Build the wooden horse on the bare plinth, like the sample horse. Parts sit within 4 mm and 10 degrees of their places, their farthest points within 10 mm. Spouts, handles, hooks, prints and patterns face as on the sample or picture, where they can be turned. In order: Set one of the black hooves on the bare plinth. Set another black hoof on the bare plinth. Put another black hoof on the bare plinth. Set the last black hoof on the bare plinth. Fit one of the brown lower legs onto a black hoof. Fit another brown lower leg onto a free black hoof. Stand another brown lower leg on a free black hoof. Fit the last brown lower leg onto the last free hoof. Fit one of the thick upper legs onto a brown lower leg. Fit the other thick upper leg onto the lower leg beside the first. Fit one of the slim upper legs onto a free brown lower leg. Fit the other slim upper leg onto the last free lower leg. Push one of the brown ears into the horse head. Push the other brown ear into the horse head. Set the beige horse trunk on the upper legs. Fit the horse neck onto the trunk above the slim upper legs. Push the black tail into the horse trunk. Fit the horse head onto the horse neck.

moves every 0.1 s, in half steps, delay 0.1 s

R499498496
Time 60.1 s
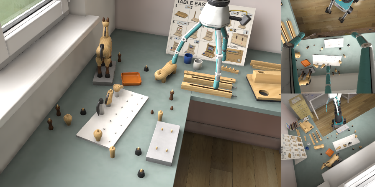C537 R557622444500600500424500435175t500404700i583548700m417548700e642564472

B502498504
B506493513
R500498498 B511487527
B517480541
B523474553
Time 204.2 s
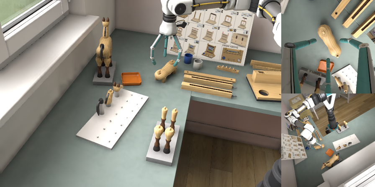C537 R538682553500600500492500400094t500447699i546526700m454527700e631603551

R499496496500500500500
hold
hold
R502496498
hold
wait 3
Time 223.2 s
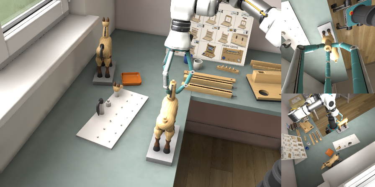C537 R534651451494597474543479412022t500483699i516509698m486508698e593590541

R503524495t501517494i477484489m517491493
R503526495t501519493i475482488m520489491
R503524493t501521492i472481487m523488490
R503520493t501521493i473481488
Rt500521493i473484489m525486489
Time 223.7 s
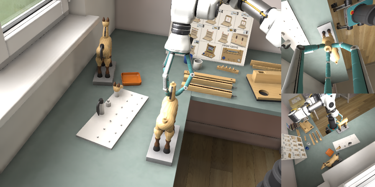C537 R534653450494596474543479412021t500484698i516510698m486508698e593591541

hold
hold
R504506497
R504498499
R504496499
hold
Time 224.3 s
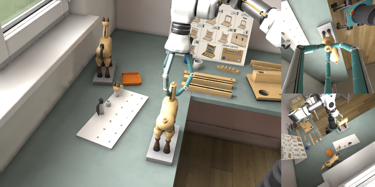C537 R534653450494596474543479412021t500484698i516511698m486508698e593591541

hold
Rt500517495i477485491m521488492
Rt500513496i481487493m516490494
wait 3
R504500499
hold
hold
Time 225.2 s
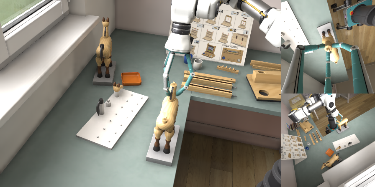C537 R535653451494597474543479412022t500484698i516511698m486508698e594591541

R502500498t500516495i478485491m520489492
Rt500518494i475484490m523488491
Rt500521493i473482488m526486489
Rt500510497i486491495m513493495
R502498498t500499500i500500501m499500500
R502480500i501500500
R503446504t500498500i502501500m499501500
R496418509502504500500t500498500m499501500e507460495
R487404515504512497500t500498500i502501500m497502500
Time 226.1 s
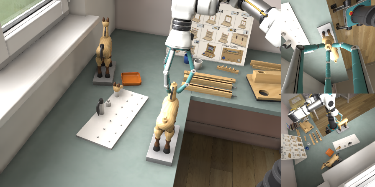C537 R535646452494597475543479412027t500481698i518512699m484509698e594588541

R461424522507522493500t500490500i508504500m491505500
R427460531508530490500t500489501m490505501
R399500534508534490500i507502500m492504501
R385530537510538490500t500496501m496502501e441506469
R383550535511540492500e438510465
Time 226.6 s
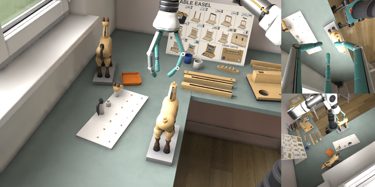C537 R519639459496598481522482404048t500470699i526515699m474515699e586583536

R385560535511540492500e438514463
R386568532511540494500e437520461
R390572532511540494500e434524456
R391574527513540495500e433524450
R395578527513540495500e432530446
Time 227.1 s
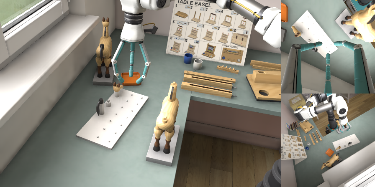C537 R494654467499599489491489401049t500469699i527515699m473515699e571587526

R395582527514540497500e434536444
R399586526512542498500e435538439
R412582521512538500500
R432574515510530500500
R457554508508520500500
